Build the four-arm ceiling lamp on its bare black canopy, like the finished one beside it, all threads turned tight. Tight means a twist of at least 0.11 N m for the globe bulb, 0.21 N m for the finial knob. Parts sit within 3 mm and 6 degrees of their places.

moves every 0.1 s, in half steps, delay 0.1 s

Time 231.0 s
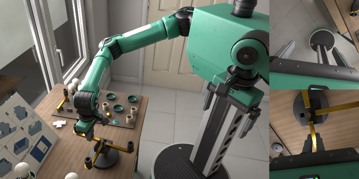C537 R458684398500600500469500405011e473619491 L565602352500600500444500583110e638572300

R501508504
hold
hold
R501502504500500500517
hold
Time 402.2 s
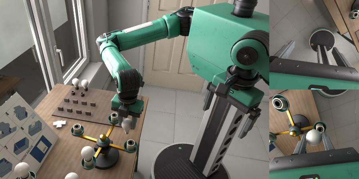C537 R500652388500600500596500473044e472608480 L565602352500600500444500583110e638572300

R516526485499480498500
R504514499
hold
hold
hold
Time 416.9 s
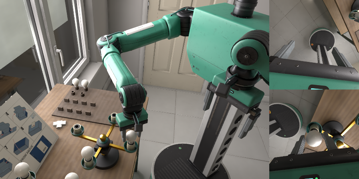C537 R503663385500600501414501448054e473608474 L565602352500600500444500583110e638572300

R501498504498386501500
R500496503499386498500
R500498503500386500500
R500498503498386501500
R503498503498386501500
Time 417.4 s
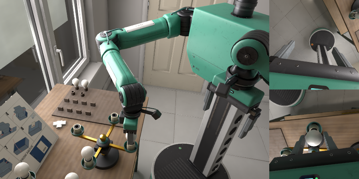C537 R503663385500600500501500400054e472603474 L565602352500600500444500583110e638572300

R503498503500388500500
R501498502500388500500
R500498503497386500500
R500498503497386500500
R501498504500392500500
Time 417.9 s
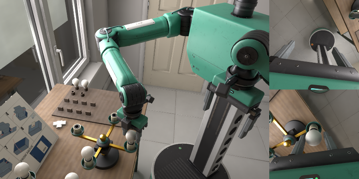C537 R503663385500600500587500450054e471599473 L565602352500600500444500583110e638572300

R501498502500418500500
R501498502498450501487
R500498503498476501500
hold
hold
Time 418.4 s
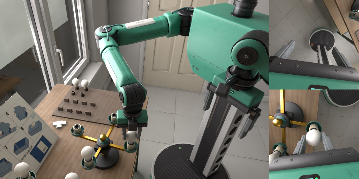C537 R503663385500600500599500511044e471597473 L565602352500600500444500583110e638572300

R500498503500508500495
R500498503500544500500
R500498503501584502500
R501498504501604502500
R501498504500608500500
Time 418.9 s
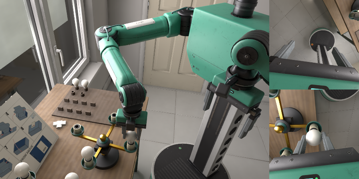C537 R503663385500600500598500481044e471598473 L565602352500600500444500583110e638572300

R501498504502608499500
R503498503502608499500
R503498503502608499500
R503498503500608500500
R503498503500608500500
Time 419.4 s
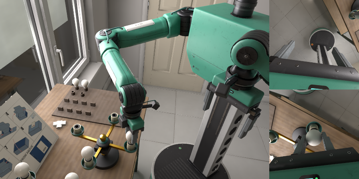C537 R503663385500600500538500408044e472602474 L565602352500600500444500583110e638572300

R503498503502608499500
R504498502502606499500
R504498502502606499500
R504498502502608499500
R503500503502608499500
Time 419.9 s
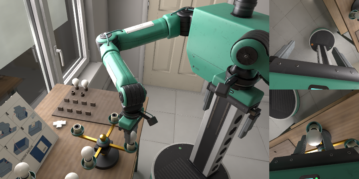C537 R503663385499600500445500417044e473606474 L565602352500600500444500583110e638572300

R503500503502608499500
R503500503502608499500
R503500503500608497500
R503500503500608497500
R503500503500608497500
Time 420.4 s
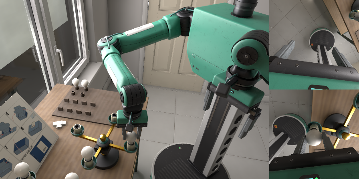C537 R503663385499600500400499500044e474610474 L565602352500600500444500583110e638572300

R503500503500608497500e510530500
R503500503500608497500
R501500504500608500500
R501500504500608500500
R501500504500608500500
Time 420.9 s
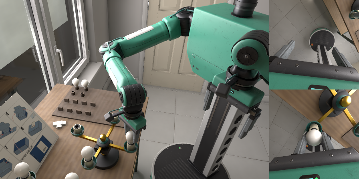C537 R503663385500600500445500583044e476617475 L565602352500600500444500583110e638572300

R501502504502608499500
R499502506502602499500
R499500506503578500500
R498500504501550502500
R498500504500524500500
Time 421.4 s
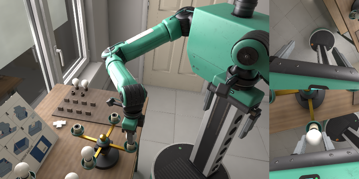C537 R503663385500600500529500596045e478624475 L565602352500600500444500583110e638572300

R499500506500510500500
hold
hold
R501500504500500500510
hold
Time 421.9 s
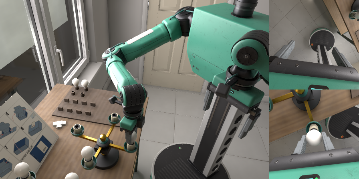C537 R503663385500600500540500592044e479624475 L565602352500600500444500583110e638572300

hold
hold
R501492502
R500470503
R498446504500498500500e482452494
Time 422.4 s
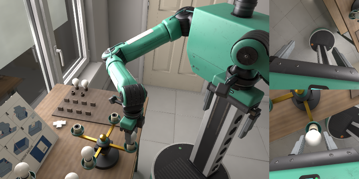C537 R503663385500600500540500592054e479624475 L565602352500600500444500583110e638572300

R491438518500492500500e475442507
R479444535500482500500e469438528
R465462562500468500500e466444559
R452474583500456500500e469458585
R446488596499450498500
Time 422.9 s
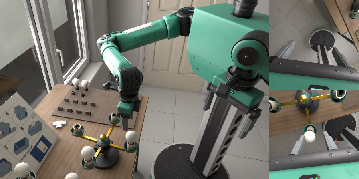C537 R498650394500600500523500597054e472611481 L565602351500600500444500583110e638572300

R445494597500448500503
R445502597500446500500
R446506596500446500500
R446510596500448500500
R446510596500448500500
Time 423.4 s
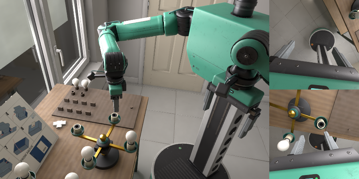C537 R483650419500600500475500597057e468606509 L565602352500600500444500583110e638572300

R446512596500448500500
R446514596501448502500
R446516596501448502500
R446518596500448500500
R447518593498448501500
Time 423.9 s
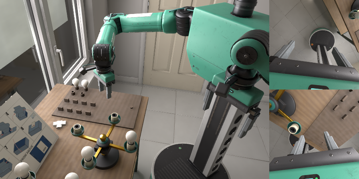C537 R468654444500600500434500575057e473603535 L565602352500600500444500583110e638572300

R447520593498448501500
R447520593501448502500
R447522593501448502500e531480560
R447524593501448502500e531478557
R447524593500448500500
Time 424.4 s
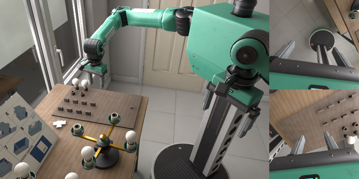C537 R454661468500600500407500536057e482598556 L565602352500600500444500583110e638572300

R449524593500448500500
R451526592500450500500
R450530590501450502500
R447530590501450502500
R450534590501450502500
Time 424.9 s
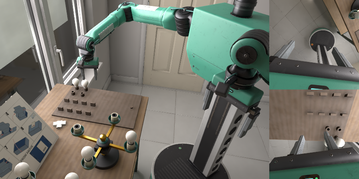C537 R440668492500600500400500491057e490595568 L565602352500600500444500583110e638572300

R451536589500450503500
R455542584500452500500
R459546573500458500500
R472548548501472502500
R487542526501486502500
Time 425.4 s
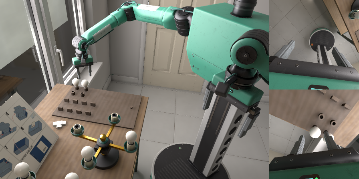C537 R427680514501600500412500452057e494595572 L565602352500600500444500583110e638572300

R499524508501494502500
R501506502
hold
hold
hold
hold
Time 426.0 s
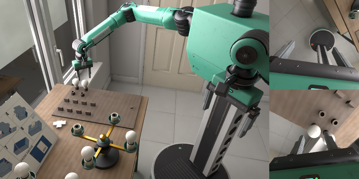C537 R426685516500600501414500448057e494596572 L565602352500600500444500583110e638572300

R503496497
R505496496
hold
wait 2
R501516502
R500534503
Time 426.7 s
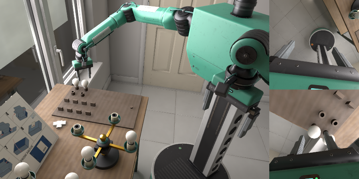C537 R426685515500600501414500448057e494596572 L565602352500600500444500583110e638572300

R501544502
R500540500
R503528500
R503512500
Re496498495
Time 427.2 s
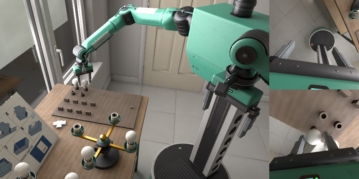C537 R426695515500600501414500448057e492600569 L565602352500600500444500583110e638572300

R502498499500500500484
hold
hold
hold
R503494500500500500496
R503472500
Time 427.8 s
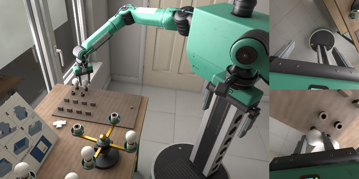C537 R426695515500600501414500448044e491599569 L565602352500600500444500583110e638572300

R503444495500498500500
R507426474500488500500
R511422450500476500500
R515428423500464500500
R517438406500456500500
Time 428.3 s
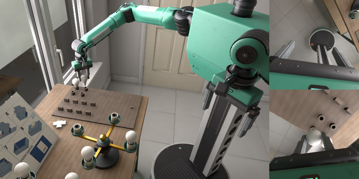C537 R427682510500600501419500441044e492596570 L565602352500600500444500583110e638572300

R516446396500452500500
R518454395499450498500e461504449
R519458394499448498500
R518460392500448500500
R520464391500448500500
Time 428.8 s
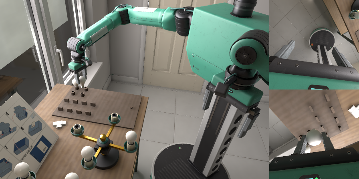C537 R430668484500600500452500412044e484597560 L565602352500600500444500583110e638572300

R521466390500448500500
R520468388500446500500
R520470388500446500500
R520472388497446500500
R520474391497446500500
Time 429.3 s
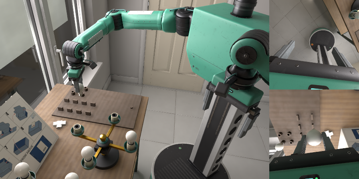C537 R435659455500600501499501400044e474599540 L565602352500600500444500583110e638572300

R520478391500446500500
R520480388500446500500e476494395
R520482388498446501500
R520484388498446501500
R519494394498448501500
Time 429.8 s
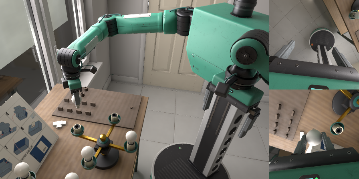C537 R440654425500600500548500412044e467598515 L565602352500600500444500583110e638572300

R518500402498452501500
R512514433498466501500
R507522464500482500500
R504518489500494500500
hold
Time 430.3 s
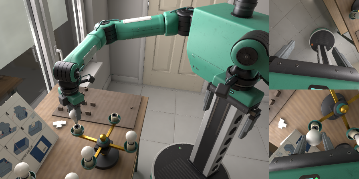C537 R443656404500600500575500434044e467599495 L565603351500600500444500583110e638572300

R501498504498500501500
hold
R501498502
R501502502
R501504502
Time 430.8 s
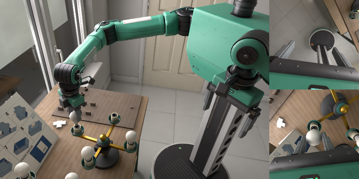C537 R443657403500600500576500435044e467600495 L565602352500600500444500583110e638572300

R501508502
R503512503
R503516503
R503516503
R503510503
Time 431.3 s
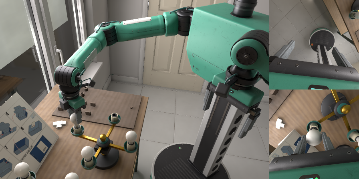C537 R443660403500600500576500435044e468601495 L565602352500600500444500583110e638572300

hold
hold
R503500503502544499500
R503500503502588499500
R503500503500606500500
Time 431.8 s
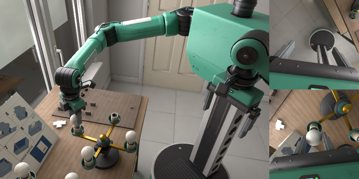C537 R443661403500600500568500427044e468602495 L565602352500600500444500583110e638572300

R503500503500608500500
R504500502500610500500
R503500500500610500500
R503500500499608498500
R503500500499608498500
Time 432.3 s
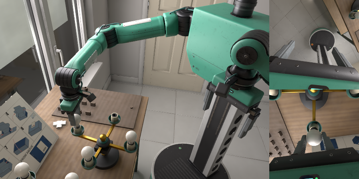C537 R443661404499600500476500403044e468604495 L565602352500600500444500583110e638572300

R503500500500608500500
R503500500500608500500
R503500500500610500500
R503500500499610498500
R503500500499608498500
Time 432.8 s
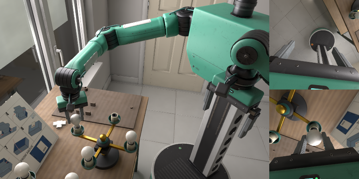C537 R443661404500600500406500467044e469607494 L565602352500600500444500583110e638572300

R503500500500608500500
R503500500500610500500
R501500502499610498500
R501500502499608498500
R501500502500608500500
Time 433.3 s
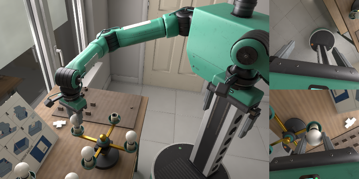C537 R443661403500600500421500561044e470610494 L565602352500600500444500583110e638572300

R501500502500610500500
R501500502499610498500
R501500502499608498500
R501500502500608500500
R501500502500610500500
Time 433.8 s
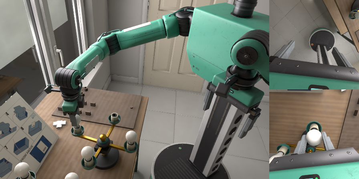C537 R444661403500600500508500600044e471614493 L565602352500600500444500583110e638572300

R503500503500610500500
R503500503500608500500
R503500503500608500500
R501500502500610500500
R501500502500604500500
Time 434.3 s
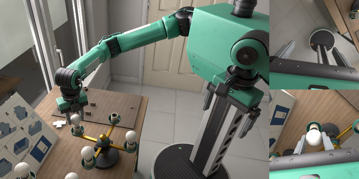C537 R444661403500600500588500548044e472618493 L565602352500600500444500583110e638572300

R503500503500578500500
R503500503500548500500
R503500503500522500500
hold
hold
